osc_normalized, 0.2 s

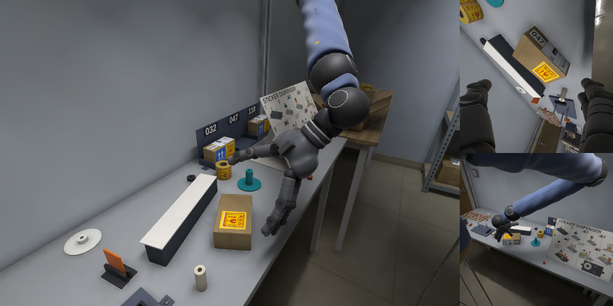R 578 -107 138, 65 15 -74, -63 66 -41, 152, tips 0 -97 173, 15 95 176, -15 95 175. Base. Camera 487 318 458, 28 -85 -45, -95 -30 -3

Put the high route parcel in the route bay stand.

[-0.021, 0.003, -0.007, 0.049, -0.015, -0.051, -1.00, 0.000, 0.000, 0.000, 0.000, 0.000, 0.000, 0.000, 0.000, 0.000, 0.000, 0.000, 0.000]
